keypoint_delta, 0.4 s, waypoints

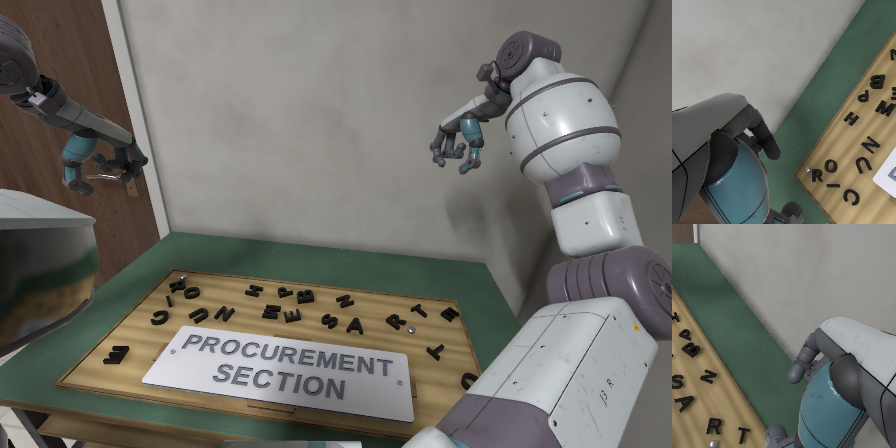R 288 201 711, -4 98 -19, -38 16 91, 33, tips 24 20 142, 25 92 135, 9 54 93. L -446 230 578, -23 97 5, -43 -6 -90, 33, tips 23 -19 143, 24 -92 136, 8 -54 93. Base. Camera 689, 2 46 89, 100 -5 0

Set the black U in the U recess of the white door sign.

R569597496511492487501497464t500507493i500495499m500500500 L503589460478492531488494507t501493491i500504499m500500500 B500500500
